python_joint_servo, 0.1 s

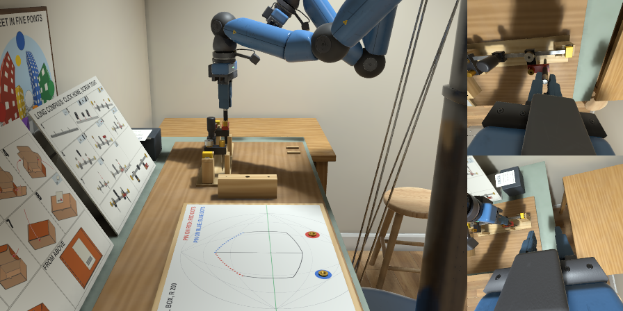R joints 9 -1 144 6 -107 -6, 459 -256 319, 59 0 -80, 0 -100 0, 40. L joints -31 36 67 0 -103 16, 558 -76 167, 0 0 -100, -26 -96 0, 14. Torso joints 825. Base. Camera 495 1310 475, 3 -95 -32, -100 -3 -1
right.servo_j([0.165, -0.018, 2.521, 0.104, -1.872, -0.101])
right.gripper.move(0.040)
left.servo_j([-0.547, 0.627, 1.162, 0.002, -1.791, 0.279])
left.gripper.move(0.014)
torso.move(0.825)
base.move(0.000, 0.000, 0.000)

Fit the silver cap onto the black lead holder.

left.servo_j([-0.546, 0.626, 1.162, 0.002, -1.789, 0.279])
left.gripper.move(0.026)
